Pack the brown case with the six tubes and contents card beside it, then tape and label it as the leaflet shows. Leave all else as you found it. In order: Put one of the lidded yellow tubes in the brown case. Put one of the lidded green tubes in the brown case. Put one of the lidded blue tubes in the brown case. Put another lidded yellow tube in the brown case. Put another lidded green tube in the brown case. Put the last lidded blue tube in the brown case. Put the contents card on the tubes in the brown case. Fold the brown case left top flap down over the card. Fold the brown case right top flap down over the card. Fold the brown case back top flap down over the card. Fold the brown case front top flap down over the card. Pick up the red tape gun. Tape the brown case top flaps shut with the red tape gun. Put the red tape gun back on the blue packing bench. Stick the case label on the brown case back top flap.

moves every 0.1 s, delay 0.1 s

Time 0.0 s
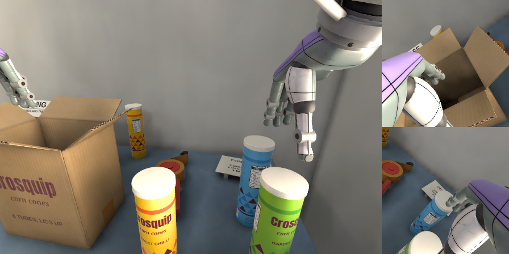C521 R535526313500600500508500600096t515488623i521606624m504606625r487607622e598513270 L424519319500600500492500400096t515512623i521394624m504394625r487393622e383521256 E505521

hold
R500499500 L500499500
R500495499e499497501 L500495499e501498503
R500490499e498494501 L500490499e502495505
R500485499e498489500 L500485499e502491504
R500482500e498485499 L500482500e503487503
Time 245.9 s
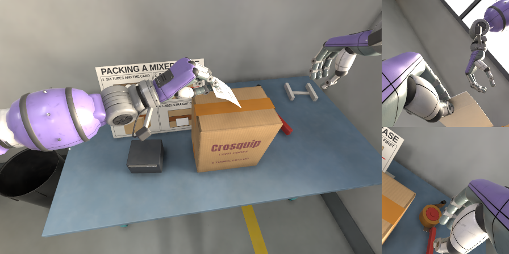C552 R583572345500600500486500599024t515528625i521566625m505566625r488567622e622525254 L522569338582551525450586487000t515459624i517448625m506455563r490457556e404555288 E503552

L540491505496513508500
L528493504497509506500
L514496502
hold
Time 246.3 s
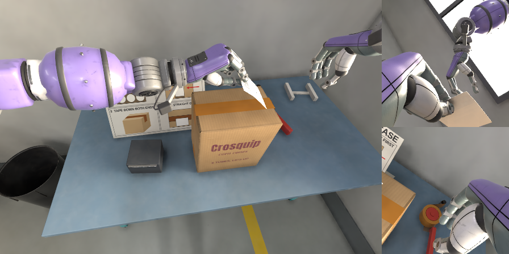C552 R583573345500600500486500599024t515528625i521566625m505566625r488567622e621526254 L532567339581557514443582490000t515459624i517448625m506455563r490457556e415542300 E503552

L500500499500500500500
hold
R498501500 L500502500
R489503499 L501511500
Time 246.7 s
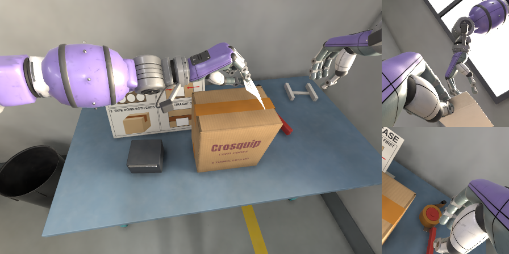C552 R583573345500600500486500599024t515528625i521566625m505566625r488567622e622526255 L532568338581557514443582490000t515459624i517448625m506455563r490457556e415542300 E503552

R477506497 L501521500
R463509495 L500527500
R453512494e492497518 L499527500
R449513493 L496524500
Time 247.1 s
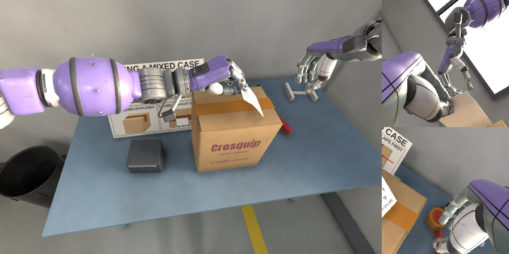C552 R566577343500600500486500599024t515528625i521566625m505566625r488567622e619526260 L532579338581557514444582490000t515459624i517448625m506455563r490457556e417549300 E503552

R448513493 L493521499
R453520493 L490520499
R461524495 L489518499
R475526496 L490517499e497503498
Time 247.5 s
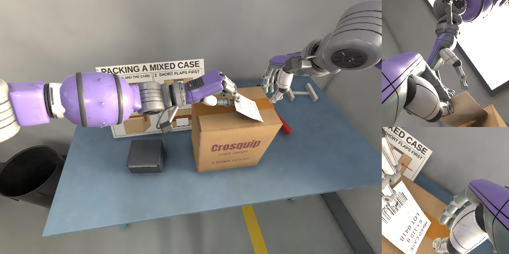C552 R548586341500600500486500599024t515528625i521566625m505566625r488567622e613528271 L528587338581557514444582490000t515459624i517448625m506455563r490457556e416552298 E503552

R489522498e494506509 L492516499
R498514499 L493516499
L494515499
L497509500
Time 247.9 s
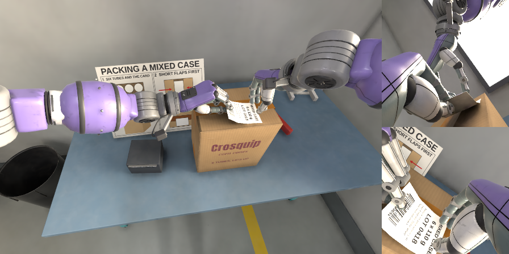C552 R547590340500600500486500599024t515528625i521566625m505566625r488567622e612529273 L525593338581557514444582490000t515459624i517448625m506455563r490457556e416554297 E503552

R500500500
hold
hold
R500508500
